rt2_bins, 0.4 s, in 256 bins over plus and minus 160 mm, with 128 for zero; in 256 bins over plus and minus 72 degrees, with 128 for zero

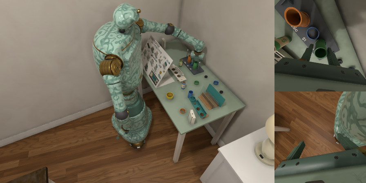R 22 -298 509, -41 -5 -91, 20 97 -15, 110. L 542 419 825, 1 1 -100, 99 -12 1, 46. Base. Camera 497 -907 1956, -26 59 -77, 95 31 -8

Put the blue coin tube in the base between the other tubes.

0 128 128 128 128 128 128 0 128 128 141 128 128 128 136 128 128 128
